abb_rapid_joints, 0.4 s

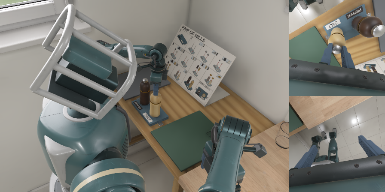R joints -15 130 35 122 -49 82 -133, 333 -250 325, 0 0 -100, 0 -100 0, 110. L joints 59 70 -50 118 -94 103 -164, 383 327 175, 0 0 -100, 47 88 0, 24. Torso joints 450. Base. Camera 15 -558 977, 25 71 -66, 95 -32 2
T_ROB_R: MoveAbsJ [-14.7,130.2,35.5,122.3,-49.2,81.6,-132.9], vmax, fine, tool0;
T_ROB_R: g_MoveTo 110.0;
T_ROB_L: MoveAbsJ [58.8,70.2,-50.3,118.0,-94.2,103.5,-164.1], vmax, fine, tool0;
T_ROB_L: g_MoveTo 24.1;
Set_torso [450.4];
Set_base [0.0,0.0,0.0];

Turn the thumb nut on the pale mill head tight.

T_ROB_L: MoveAbsJ [58.5,70.2,-50.3,118.1,-94.4,103.2,-160.9], vmax, fine, tool0;
T_ROB_L: g_MoveTo 39.1;
Set_base [0.0,0.1,0.0];
